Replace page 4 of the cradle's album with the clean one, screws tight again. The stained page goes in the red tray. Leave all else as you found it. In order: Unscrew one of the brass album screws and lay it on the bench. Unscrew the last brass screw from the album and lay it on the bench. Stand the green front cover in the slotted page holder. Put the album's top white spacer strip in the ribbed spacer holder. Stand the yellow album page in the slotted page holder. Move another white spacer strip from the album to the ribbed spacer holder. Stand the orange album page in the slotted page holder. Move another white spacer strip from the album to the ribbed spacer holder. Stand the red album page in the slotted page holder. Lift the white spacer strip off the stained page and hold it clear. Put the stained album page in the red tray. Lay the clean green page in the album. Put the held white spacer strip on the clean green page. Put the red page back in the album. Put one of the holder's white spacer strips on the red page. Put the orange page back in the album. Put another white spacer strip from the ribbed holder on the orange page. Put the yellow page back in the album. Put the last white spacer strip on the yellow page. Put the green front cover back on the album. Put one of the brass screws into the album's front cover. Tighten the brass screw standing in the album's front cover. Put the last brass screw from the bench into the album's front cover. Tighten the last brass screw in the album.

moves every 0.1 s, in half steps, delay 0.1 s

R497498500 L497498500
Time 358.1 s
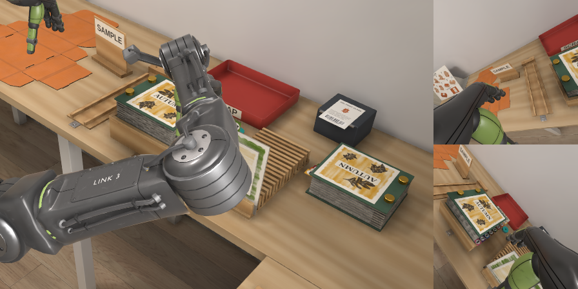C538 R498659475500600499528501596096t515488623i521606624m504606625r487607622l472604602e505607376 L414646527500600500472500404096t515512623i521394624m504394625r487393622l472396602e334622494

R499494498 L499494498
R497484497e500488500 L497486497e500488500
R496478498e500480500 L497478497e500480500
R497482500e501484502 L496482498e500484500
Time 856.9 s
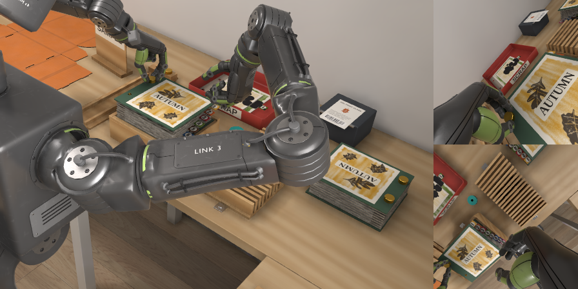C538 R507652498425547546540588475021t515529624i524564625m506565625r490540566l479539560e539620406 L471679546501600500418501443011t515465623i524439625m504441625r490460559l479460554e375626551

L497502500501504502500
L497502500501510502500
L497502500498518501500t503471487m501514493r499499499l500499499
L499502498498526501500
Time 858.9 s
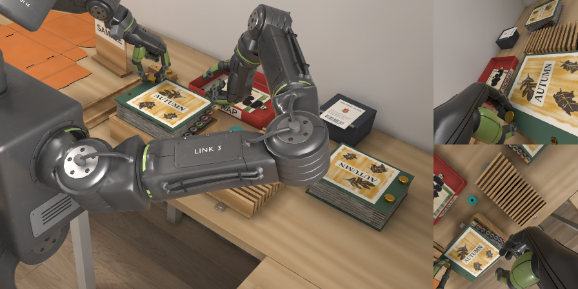C538 R507652498425547546540588475021t515529624i524564625m506565625r490540566l479539560e539620406 L471678546501600500404500473031t517475624i524428625m506430625r490458558l478459553e371629552

L499486498t498502500m501498500l501500504
L499480506500496500500i500502500r500500504l500500502
L500476516500494500500r500500502l500500502
L501478536500488500500m500501500r500500502e503486497
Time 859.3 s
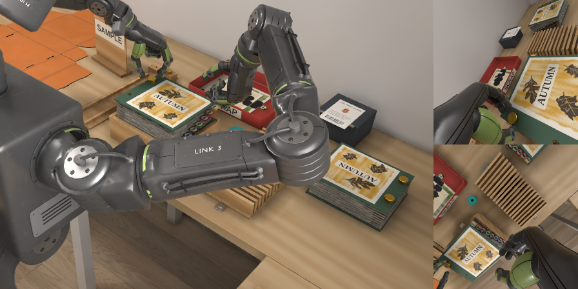C538 R507652498425547546540588475021t515529624i524564625m506565625r490540566l479539560e539620406 L472675549500600500405500470031t515476624i524430625m507430625r490459564l478460557e372628552

L503484557500478500500e509488498
L507494577500470500500r500500502l501500502e514492498
L509504592500466500500r500501501
L510508599500464500500r500501501
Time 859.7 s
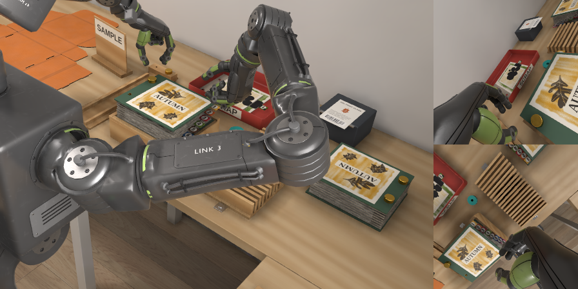C538 R507652498425547546540588475021t515529624i524564625m506565625r490540566l479539560e539620406 L474674566500600499414500449031t515476624i524430625m506430625r490459566l479460559e375626551

L509512602500462500500l500501501
L511516598502462499500
L511524595502464499500
L512538583503470500500
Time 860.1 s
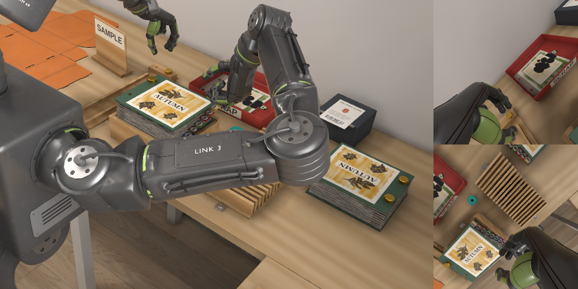C538 R507652498425547546540588475021t515529624i524564625m506565625r490540566l479539560e539620406 L476679587500600499431500428031t515476624i524430625m506430625r490460566l478461560e383629551

L513550575503474500500e551524496
L512554558502480499500e543526495
L509552539502486499500e536526496
L505542522502492499500
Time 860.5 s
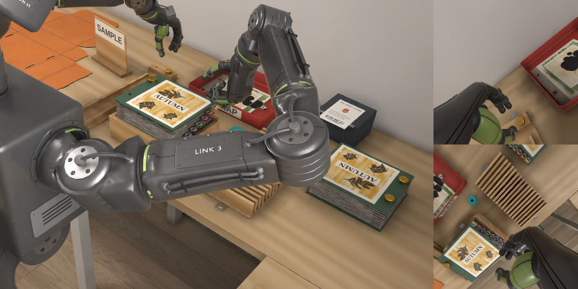C538 R507652498425547546540588475021t515529624i524564625m506565625r490540566l479539560e539620406 L478689598500600500440500420031t515476624i524430625m506430625r490460566l478461560e392634551

L502528509502496499500
L498514504
hold
L499500498500500500500
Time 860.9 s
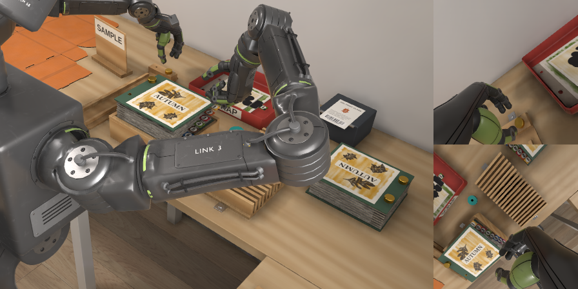C538 R507652498425547546540588475021t515529624i524564625m506565625r490540566l479539560e539620406 L479694600500600500442500419031t515476624i524430625m506430625r490460566l478461560e393637551

hold
hold
L497502497502500499500
L496510495503500497500
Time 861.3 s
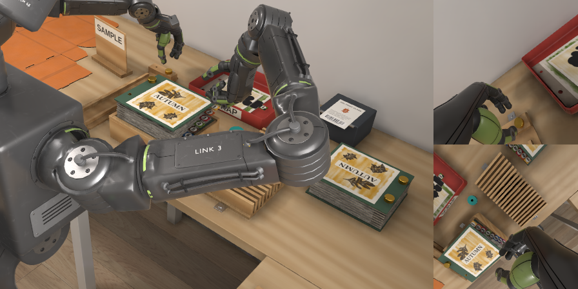C538 R507652498425547546540588475021t515529624i524564625m506565625r490540566l479539560e539620406 L479694599500600500442501419031t515476624i524430625m506430625r490460566l478461560e393637551

L493520495505500496500
L493530495506502495500
L493534495507502496500
L496530495506500498500
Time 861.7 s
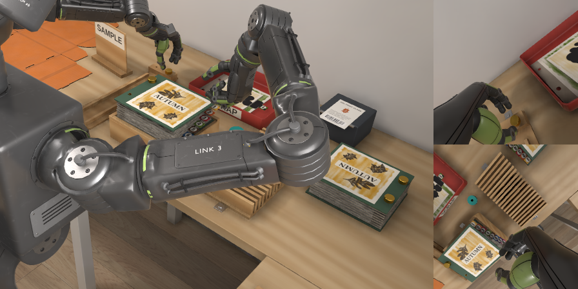C538 R507652498425547546540588475021t515529624i524564625m506565625r490540566l479539560e539620406 L478700599503600505441506419031t515476624i524430625m506430625r490460566l478461560e390640551

L497520497
L497512500
L497506500
hold
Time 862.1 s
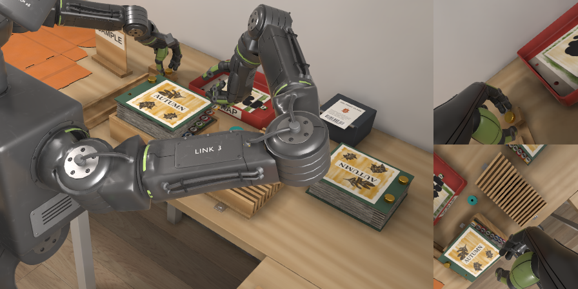C538 R507652498425547546540588475021t515529624i524564625m506565625r490540566l479539560e539620406 L478704598504600506441507419031t515476624i524430625m506430625r490460566l478461560e390642551

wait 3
Lt500494500i500507500m500507500
L499498498t500498500i500501500m500501500
Lt500494499i499503499m500503499r500500498l501499498
Lt500497500i500505500m500505500r500499500l501500500
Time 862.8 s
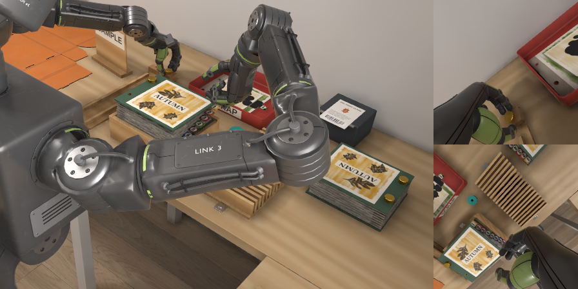C538 R507652498425547546540588475021t515529624i524564625m506565625r490540566l479539560e539620406 L478704598504600506441507419025t515473624i524433625m506433625r490460566l479461560e390642551

Li500504500m500504500r500500501
Lt500498501i500503501m500504501r500500501l500500501
Lt500497500i500498500m500499500
Lt500499500i500501500m500501500
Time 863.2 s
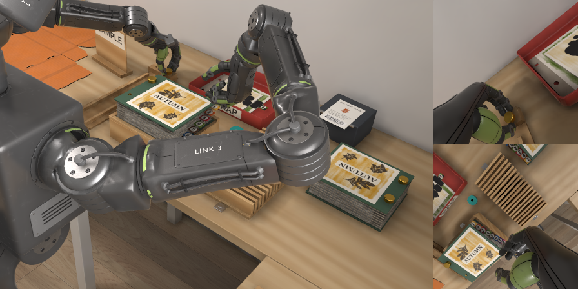C538 R507652498425547546540588475021t515529624i524564625m506565625r490540566l479539560e539620406 L478704598504600506441507419018t515470624i524437626m506437625r490460566l479461560e390642551

Lt500497499i500503499m500502499r500500499l500500499
Lt500493497i499506498m500505498r500500497l500500497
Lt500495499i499504499m500504499l501500497
Lt500495499i499504499m500504499r500500497
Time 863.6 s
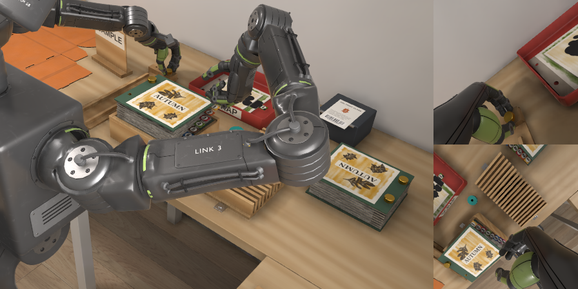C538 R507652498425547546540588475021t515529624i524564625m506565625r490540566l479539560e539620406 L478704598504600506441507419015t515467623i524437625m506438625r490460564l479461557e390642551

Lr500500497l501499497
Lt501494498
Li499505499r500500497
Lr500500497l500500498
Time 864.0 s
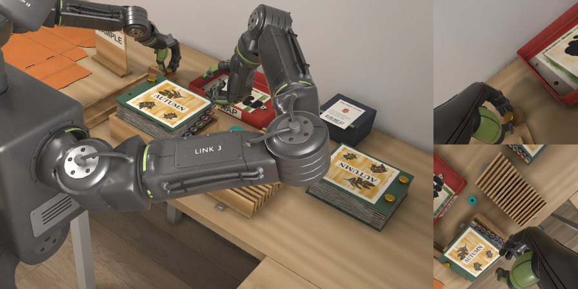C538 R507652498425547546540588475021t515529624i524564625m506565625r490540566l479539560e539620406 L478704598504600506441507419015t516467624i524437625m507438625r490460561l479460555e390642551

Lt500494498m499504498l500500498
Lr500499497l500500498
Lt500493498l500499498
Lt500492498i499506498m500505498
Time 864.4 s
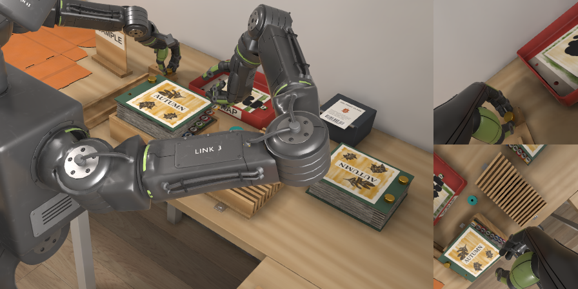C538 R507652498425547546540588475021t515529624i524564625m506565625r490540566l479539560e539620406 L478704598504600506441507419014t515467623i523437625m506438625r490459557l479460552e390642551

L497496497r499499499
L497492497l500499499
L499490498t500491497i499507498r499499499
Lr500498499
